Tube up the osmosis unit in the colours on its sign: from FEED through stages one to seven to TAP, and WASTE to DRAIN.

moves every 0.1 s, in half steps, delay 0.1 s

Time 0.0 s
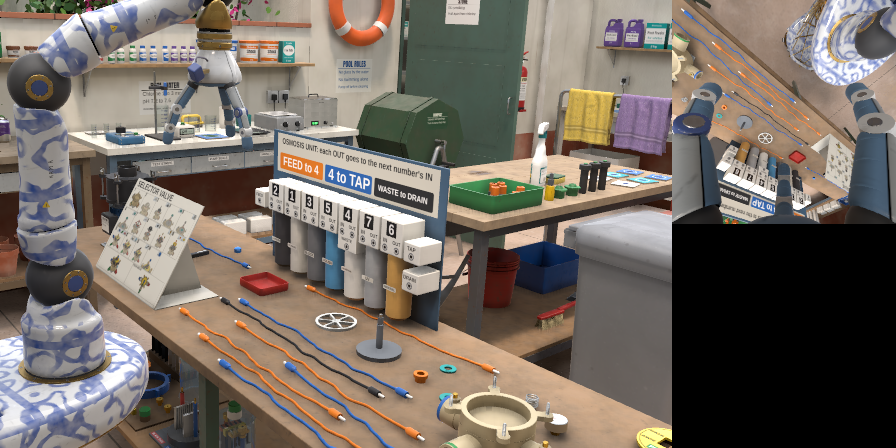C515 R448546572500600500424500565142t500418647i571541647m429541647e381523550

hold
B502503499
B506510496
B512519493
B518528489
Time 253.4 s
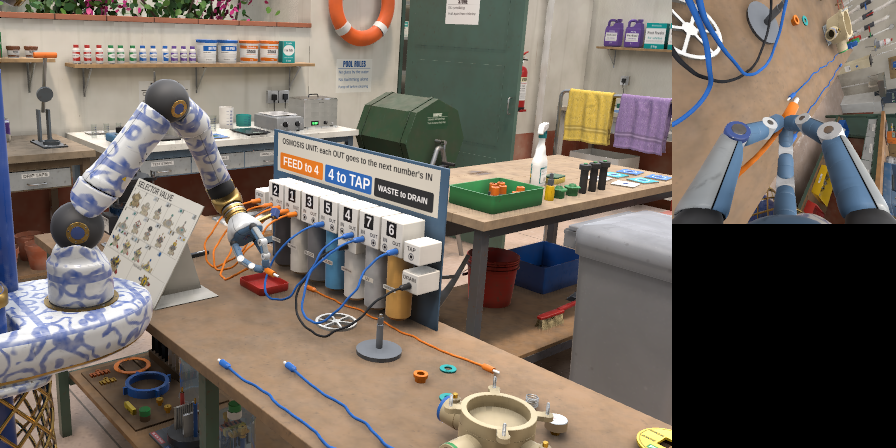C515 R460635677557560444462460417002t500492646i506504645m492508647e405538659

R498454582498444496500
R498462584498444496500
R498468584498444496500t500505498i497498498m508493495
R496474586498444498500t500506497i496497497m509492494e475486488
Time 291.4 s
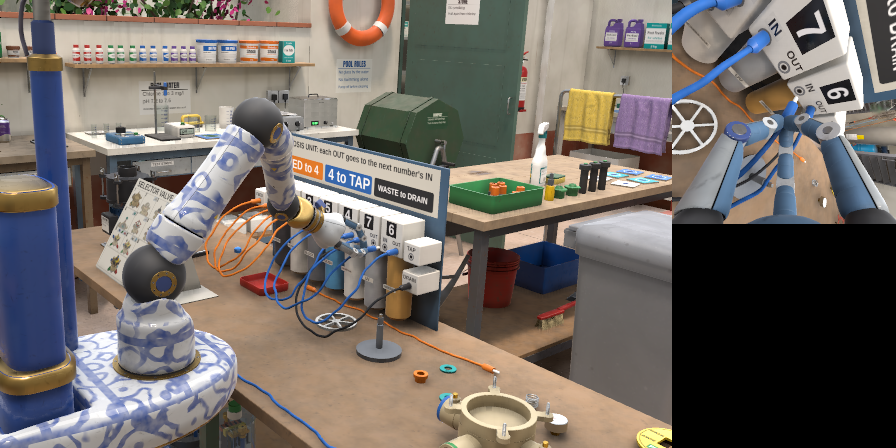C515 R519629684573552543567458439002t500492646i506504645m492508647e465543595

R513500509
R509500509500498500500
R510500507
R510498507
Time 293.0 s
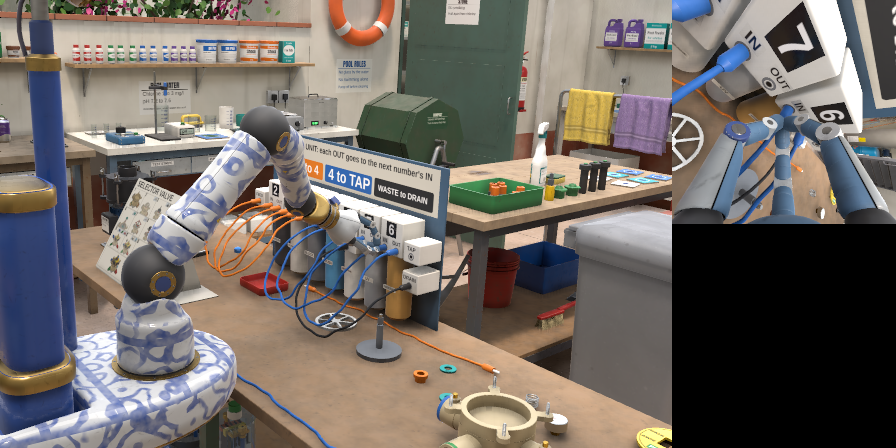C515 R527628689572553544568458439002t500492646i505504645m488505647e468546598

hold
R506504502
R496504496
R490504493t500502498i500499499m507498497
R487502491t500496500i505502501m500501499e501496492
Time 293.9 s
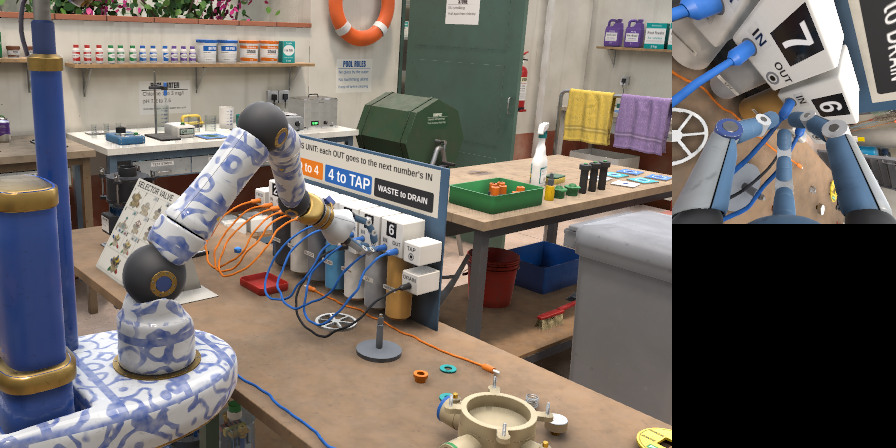C515 R523626686573552544567458439017t500483647i514508647m486509647e465543595

R508462450498508506500i501501500
R521468429495516510500
R535480408493526512500
R544492395493534514500
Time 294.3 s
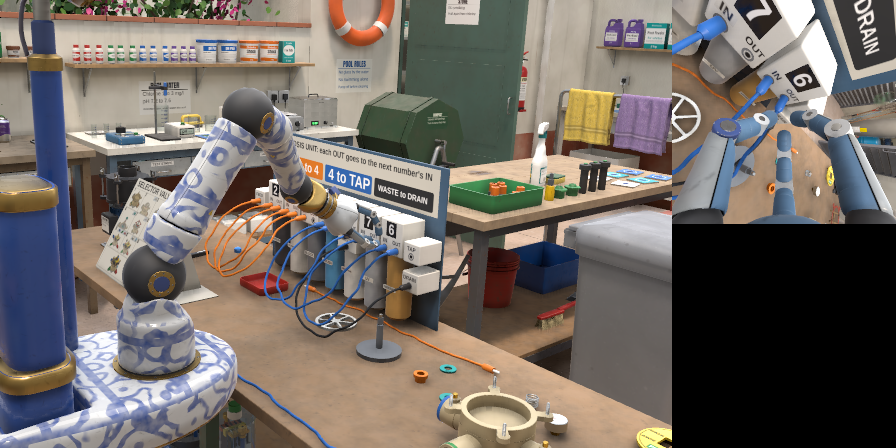C515 R527619671574558534563460433018t500483647i515509647m486509647e459536587

R550506391495540514500
R556518392495542514500e512500479
R562532398497544512500e529512486
R567544405497544512500
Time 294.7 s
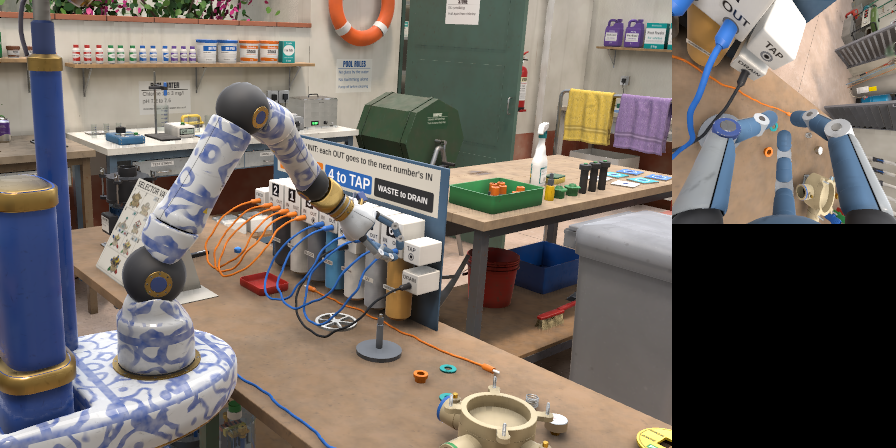C515 R539623648575566511544463418018t500483647i515509647m486509647e460536582

R572554417499542510500
R578562428499542510500
R584572442499542508500
R587580456500540506500
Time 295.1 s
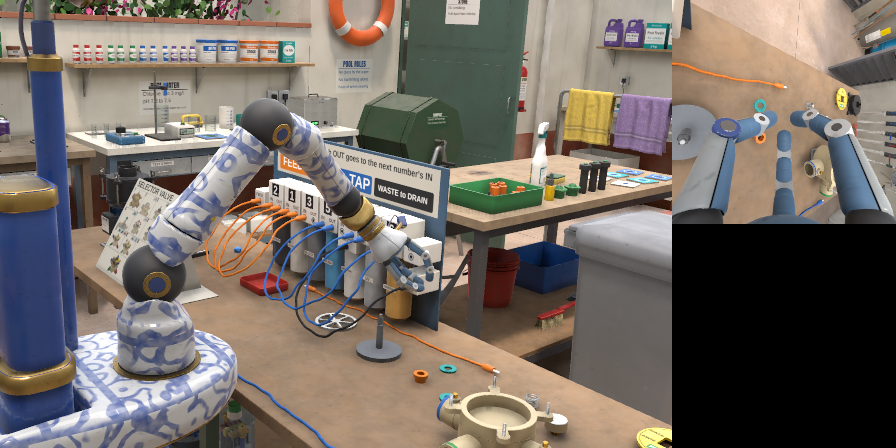C515 R555636632569571488520465408018t500483647i515509647m486509647e473545585

R588586472502538504500
R587588488502534504500
R584590504502530502500
R579588514502524500500
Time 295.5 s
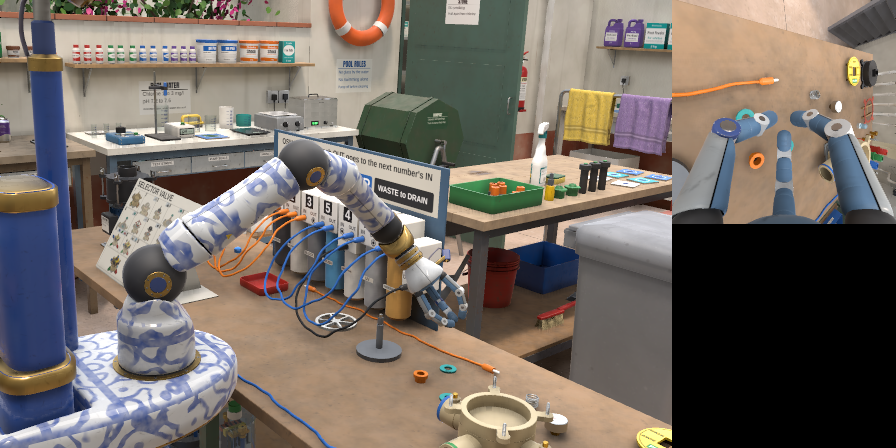C515 R574655628560574471497466406018t500483647i515509647m486509647e489567593

R567574521502518500500
R553560522500514498500
R535544519500508498500
R523532512
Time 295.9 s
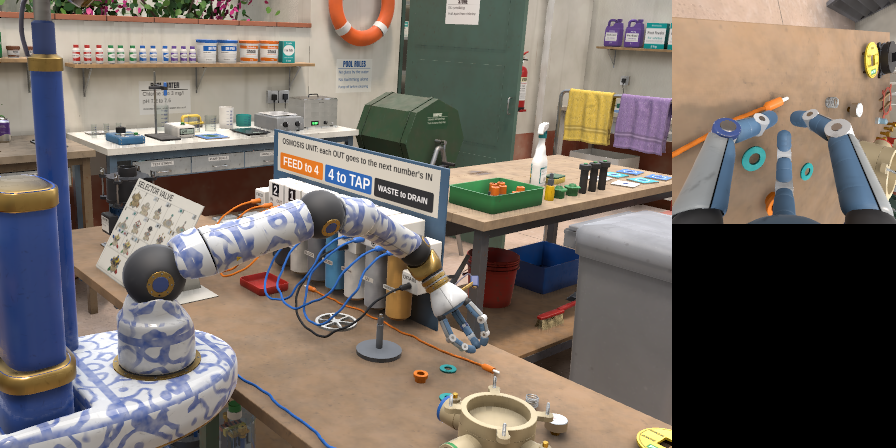C515 R585669631556575465486466407018t500483647i515509647m486509647e495591602

R512514505500500498500
R504504504500500498500
hold
hold
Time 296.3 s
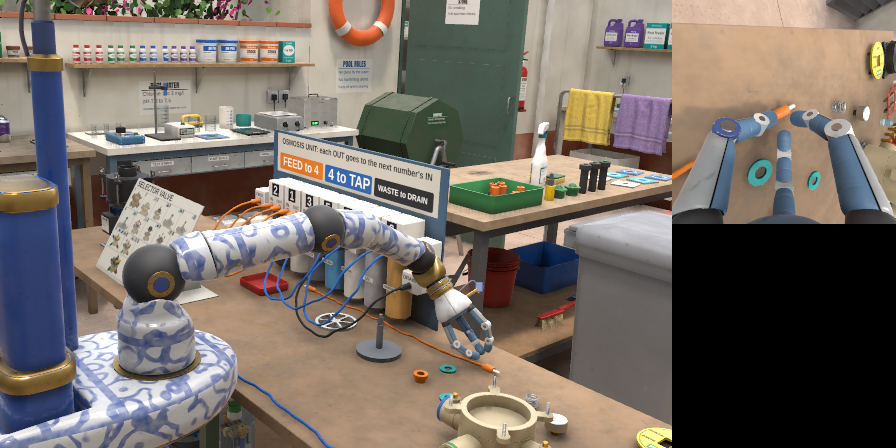C515 R586671632556575464486466407018t500483647i515509647m486509647e495595603

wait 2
R500498500
hold
R500498502
hold
R500500500
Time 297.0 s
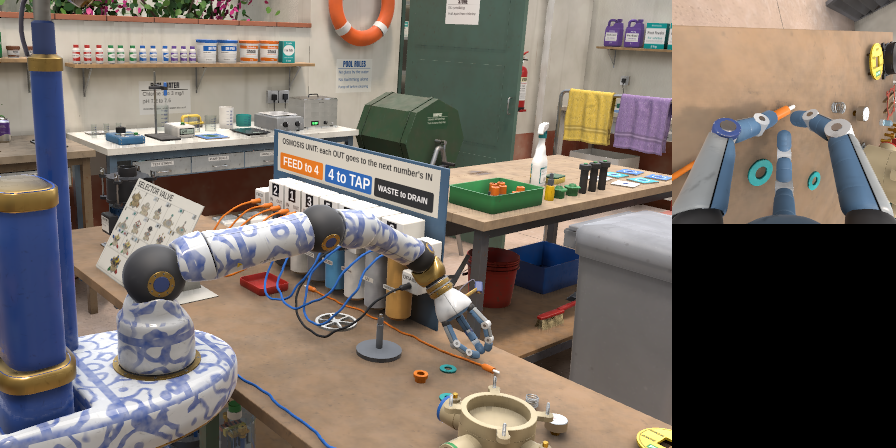C515 R586671633556575465486466407018t500483647i515509647m486509647e495595603

hold
R500508500500502500500
R500522502500504500500
R500530504500504498500
R500530502
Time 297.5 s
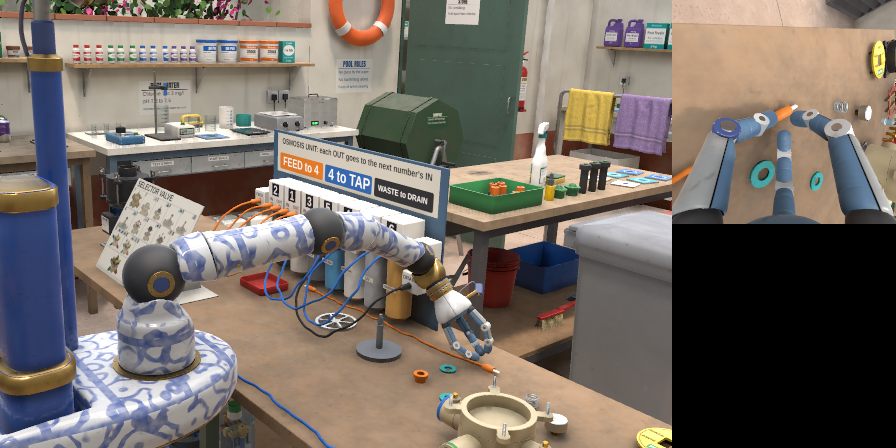C515 R586674633556575463484466407018t500483647i515509647m486509647e495599604

R502526498500502500500
R504522498
R502516498t500505500i495497500m504497500
R500516498
